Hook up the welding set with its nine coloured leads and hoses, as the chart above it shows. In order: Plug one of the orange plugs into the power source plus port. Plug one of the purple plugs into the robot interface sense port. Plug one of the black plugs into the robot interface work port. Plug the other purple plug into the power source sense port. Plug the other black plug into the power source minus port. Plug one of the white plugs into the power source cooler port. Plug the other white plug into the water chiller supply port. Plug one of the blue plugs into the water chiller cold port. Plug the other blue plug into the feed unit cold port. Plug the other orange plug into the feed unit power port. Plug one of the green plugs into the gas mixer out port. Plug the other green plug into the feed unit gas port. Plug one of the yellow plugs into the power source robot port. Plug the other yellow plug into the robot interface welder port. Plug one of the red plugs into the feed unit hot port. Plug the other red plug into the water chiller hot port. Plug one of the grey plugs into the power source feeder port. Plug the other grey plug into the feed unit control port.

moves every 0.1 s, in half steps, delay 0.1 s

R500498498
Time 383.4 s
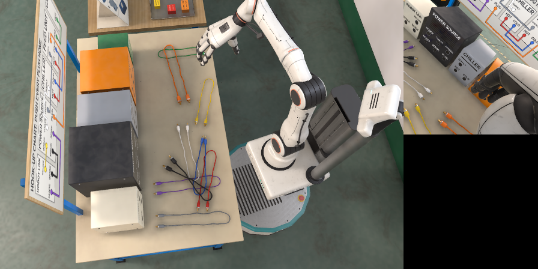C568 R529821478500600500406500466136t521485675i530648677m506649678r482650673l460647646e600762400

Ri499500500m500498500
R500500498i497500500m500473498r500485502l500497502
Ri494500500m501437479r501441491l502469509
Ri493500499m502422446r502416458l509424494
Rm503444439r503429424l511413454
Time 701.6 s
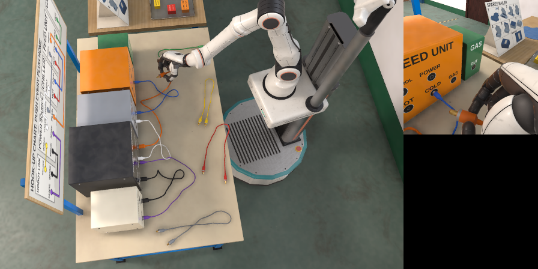C568 R460888494459588474448501585005t526548654i525583657m509565589r485561579l469560572e572754479

R455512511502538500500
R445516509502540498500
R435520509502542498500
R436522506502530498500
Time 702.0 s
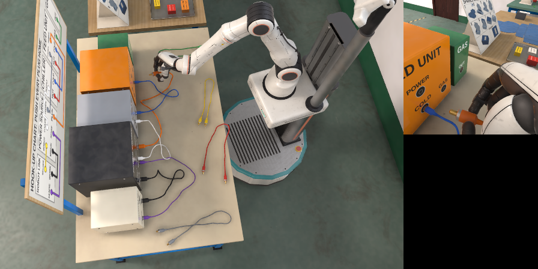C568 R450891497454588486472501596005t526548654i525583657m509565589r485561579l469560572e561760476

R441520500502514500500
R463510501
hold
hold
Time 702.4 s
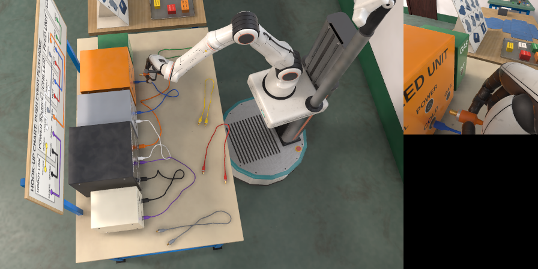C568 R438895498454589493486500599005t526548654i525583657m509565589r485561579l469560572e550768474

R502496500
R500498500t501515494i503485492
R486498497
R467496491500496502500
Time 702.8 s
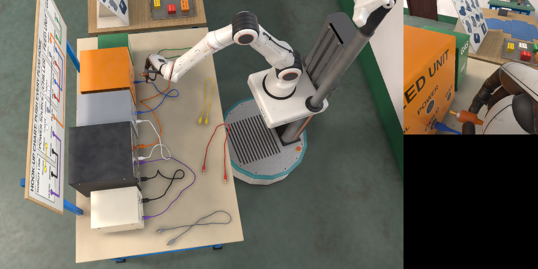C568 R438895498453588493486500599005t526548654i525583657m509565589r485561579l469560572e550768474

R461496490
R471498494
R478496496
R484498497
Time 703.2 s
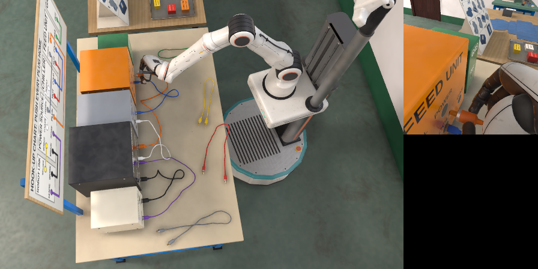C568 R430895496453588493484500599005t525548654i525583657m509565589r485561579l469560572e547772473

R490498498
R498498500500500502500
hold
hold
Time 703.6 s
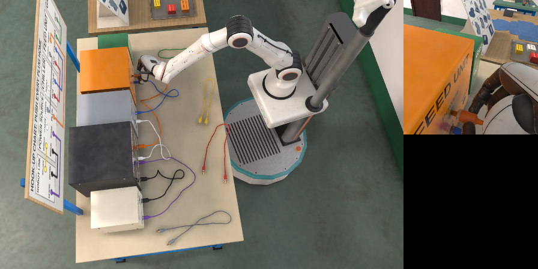C568 R428895496453588493484500599005t525548654i525583657m509565589r485561579l469560572e545773473

hold
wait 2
R500496498
hold
hold
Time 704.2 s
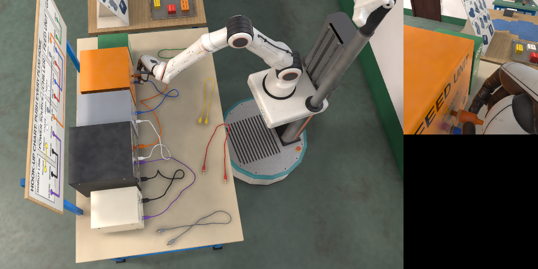C568 R427895496452588492484500599005t525548654i525583657m509565589r485561579l469560572e545773473

Ri503484491
R498496498t501518492i504481489
R495496495
R493496495
R489496492
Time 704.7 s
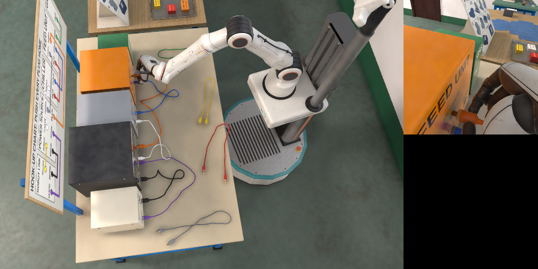C568 R427895496453588493485500599004t525548654i526584657m509565589r485561579l469560572e545773473

R487496491
R487496491
R485494491
R484494491
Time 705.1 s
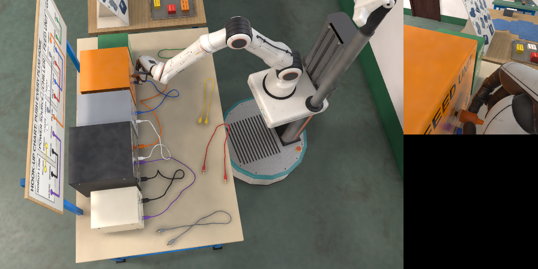C568 R425895496453588493485500599004t524549654i526584656m509565589r485561579l469560572e544774473

R482494490
R480494490
hold
R487494491
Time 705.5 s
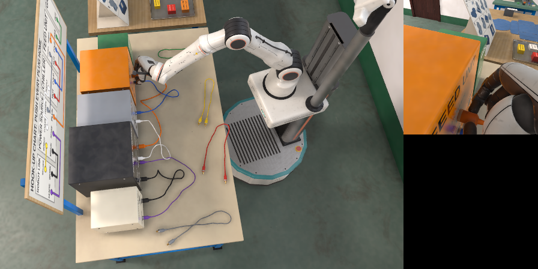C568 R424895496452588493485500599004t523549654i526584656m509565589r485561579l469560572e543776473

R500498498500500500500
hold
hold
R498498498
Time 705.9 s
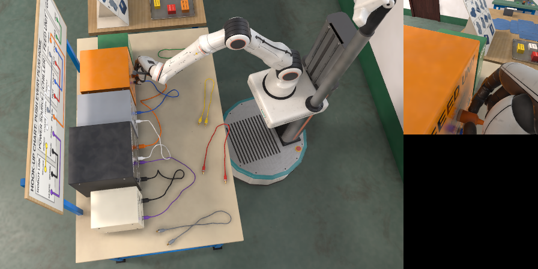C568 R424895496452587493486500599004t524549654i526584656m509565589r485561579l469560572e543775473

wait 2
R501498496t501510496i501489495
Rt500501500i500499500
R502498498t500499500i500501500
Rt500498500
